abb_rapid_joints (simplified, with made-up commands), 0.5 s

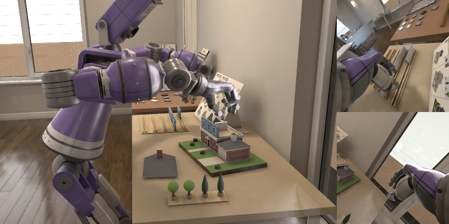R joints 102 111 -75 118 116 -34 -23, 419 -408 316, 40 15 -91, 85 31 42, 18, tips 15 30 125, 24 63 125, 6 63 125, -10 41 66. L joints 119 56 -115 75 85 -107 157, 452 463 140, -1 0 -100, 76 -64 -1, 27, tips 15 -26 124, 24 -68 125, 7 -68 125, -10 -40 66. Torso joints 463. Base. Camera 150 -1354 592, 10 96 -27, 99 -11 -2
T_ROB_R: MoveAbsJ [101.9,111.3,-74.5,118.3,116.4,-33.7,-22.9], v10, fine, tool0;
T_ROB_R: g_MoveTo 18.5;
T_ROB_R: Set_thumb [15.4,29.7,124.5];
T_ROB_R: Set_index [23.9,63.1,125.0];
T_ROB_R: Set_middle [6.0,63.3,125.0];
T_ROB_R: Set_ring [-10.0,40.5,65.8];
T_ROB_L: MoveAbsJ [119.2,55.9,-115.3,75.0,84.9,-106.9,156.6], v10, fine, tool0;
T_ROB_L: g_MoveTo 26.8;
T_ROB_L: Set_thumb [14.8,-26.0,124.0];
T_ROB_L: Set_index [24.2,-67.7,124.9];
T_ROB_L: Set_middle [6.7,-67.8,125.1];
T_ROB_L: Set_ring [-9.9,-40.2,66.1];
Set_torso [463.5];
Set_base [0.0,0.0,0.0];

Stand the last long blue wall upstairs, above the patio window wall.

T_ROB_R: Set_thumb [15.4,29.4,124.3];
T_ROB_R: Set_index [23.9,62.5,125.0];
T_ROB_R: Set_middle [6.0,63.2,124.9];
T_ROB_R: Set_ring [-10.0,40.5,65.9];
T_ROB_L: MoveAbsJ [111.7,64.0,-113.1,55.1,92.8,-106.1,162.5], v300, fine, tool0;
T_ROB_L: g_MoveTo 26.9;
T_ROB_L: Set_thumb [15.0,-26.1,124.0];
T_ROB_L: Set_index [24.1,-67.4,124.8];
T_ROB_L: Set_middle [6.7,-67.6,125.0];
T_ROB_L: Set_ring [-9.9,-40.2,66.2];
Set_base [0.0,0.1,0.0];
